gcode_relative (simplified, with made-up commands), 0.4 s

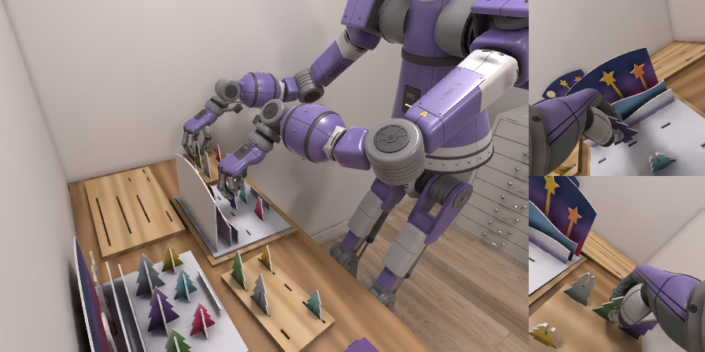R 528 -353 869, 9 1 -100, 98 16 9, 13, tips 15 33 124, 24 60 125, 7 61 126, -10 40 66. L 503 -67 885, 8 -3 -100, -98 -19 -8, 0, tips 13 -40 124, 23 -53 125, 6 -54 125, -10 -44 55. Base. Camera 697 573 1337, -35 -78 -52, -92 39 3

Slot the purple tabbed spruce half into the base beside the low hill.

T1 G91 G1 X0.0 Y0.0 Z0.0 A0.0 B0.0 C0.0 S12.6
T2 G91 G1 X-0.1 Y-0.3 Z-19.3
